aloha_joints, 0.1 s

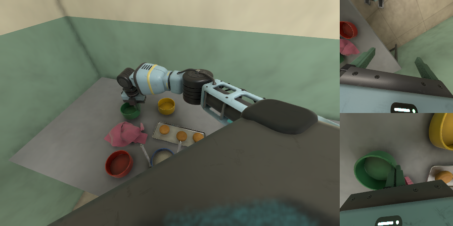R joints 97 7 -90 49 81 -81 -105, 613 -82 66, 0 -1 -100, -54 -84 1, 2. L joints 30 111 4 120 116 -92 29, 331 436 344, 0 0 -100, 0 100 0, 110. Torso joints 462. Base. Head -29 52. Camera 145 -36 572, 54 -30 -78, -48 -88 0
[0.532, 1.946, 0.067, 2.092, 2.022, -1.609, 0.506, 1.00, 1.692, 0.123, -1.567, 0.855, 1.416, -1.418, -1.828, 0.02, 0.462, 0.000, 0.000, 0.000, -0.500, 0.901]

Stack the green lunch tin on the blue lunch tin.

[0.530, 1.945, 0.066, 2.092, 2.021, -1.608, 0.506, 1.00, 1.751, 0.200, -1.570, 1.031, 1.451, -1.464, -1.848, 0.00, 0.462, 0.000, 0.000, 0.000, -0.499, 0.901]
